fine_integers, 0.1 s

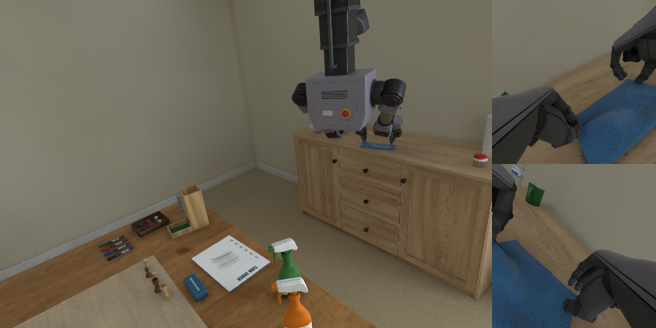R 691 -82 886, 9 9 -99, 99 14 10, 23, tips 15 28 124, 22 66 125, 5 66 125, -11 40 66, -27 38 59. L 666 94 898, 3 -18 -98, -98 16 -6, 0, tips 13 -42 124, 20 -48 125, 5 -49 126, -12 -43 56, -28 -40 51. Base. Camera -1476 -556 1737, 71 59 -39, 58 -80 -16
69144,-8174,88617,20483,23627,1974,2264,1484,2805,12418,2214,6566,12510,500,6570,12484,-1133,4032,6569,-2703,3751,5927,66564,9359,89827,19622,-23224,2441,0,1341,-4160,12402,2043,-4753,12464,500,-4930,12561,-1175,-4259,5568,-2770,-3994,5067,0,0,0

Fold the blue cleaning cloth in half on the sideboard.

68449,-7052,88821,20611,24319,2160,2970,1484,2305,12418,2214,7066,12510,500,7070,12484,-1155,4030,6579,-2732,3745,5936,66630,9283,90227,19619,-23230,2449,28,1932,-7319,10768,1966,-3219,11740,500,-3307,11514,-1165,-4263,5559,-2745,-3985,5095,16,3,0
